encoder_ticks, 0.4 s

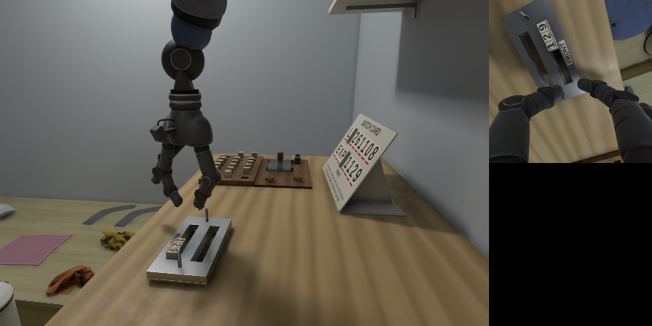R joints 94 111 -123 129 -68 -19 38, 262 -625 886, 0 1 -100, 39 92 1, 71, tips 0 -24 177, 15 21 178, -15 118 160. Torso joints 836. Base. Camera -299 -848 1122, 94 18 -27, 19 -98 -1
3117,3315,649,3521,1279,1835,2479,71,0,-24,177,15,21,178,-15,118,160,836,0,0,2048

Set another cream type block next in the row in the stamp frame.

3138,3170,637,3469,1288,1864,2565,72,0,-25,177,15,21,178,-15,119,160,836,0,0,2048
